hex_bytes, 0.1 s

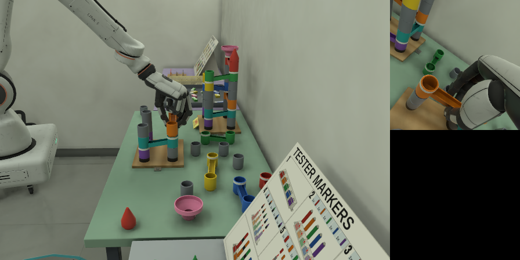R -76 424 1102, 2 100 1, 100 -2 0, 17, tips 22 45 176, 34 82 178, 9 84 177, -14 61 80, -31 60 72. Base. Camera 556, 0 38 92, 100 0 0

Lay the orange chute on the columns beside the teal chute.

8007F881A800800800FC2800800800800800800800800800800800800800800800800800800
